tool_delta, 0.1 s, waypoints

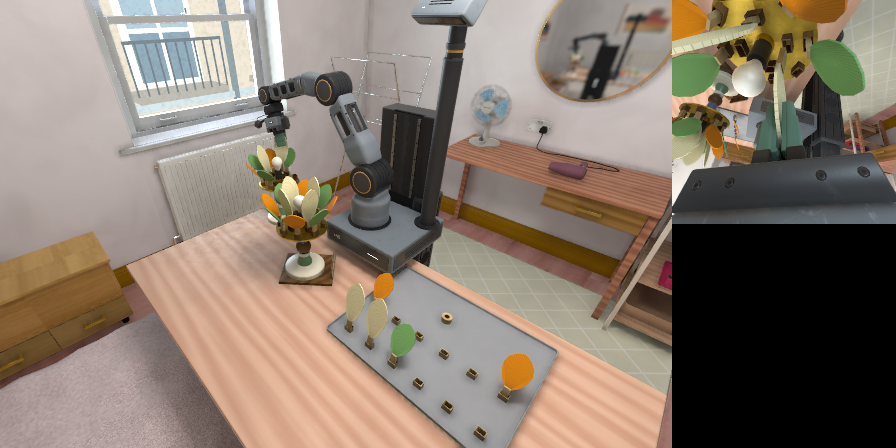R -226 449 1310, 19 95 -26, 32 20 93, 2. Base. Camera 1573, -1 54 84, 100 1 0

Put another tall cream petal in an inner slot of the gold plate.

R500501504499500500501 B500500500
